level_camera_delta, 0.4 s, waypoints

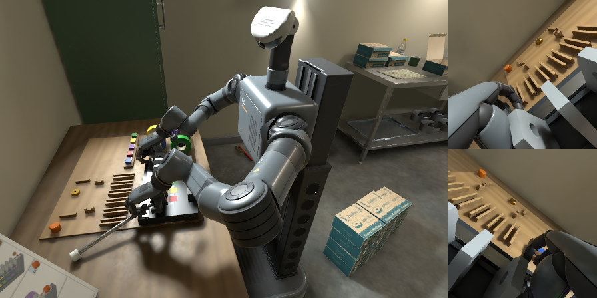R -288 634 828, -5 100 -2, -99 -5 -16, 7, tips 17 29 108, 25 60 109, 6 45 63, -14 43 56. L -240 634 554, -3 99 -10, 98 5 17, 21, tips 18 -20 108, 26 -72 109, 6 -44 75, -13 -40 66. Base. Camera 673, 1 56 83, 100 -2 0

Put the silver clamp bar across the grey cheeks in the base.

R500499500500499500493t502513494i499488493m500500500r500500500 L499495497501514499499t500500500i500500500m500500500r500500500 B500500500
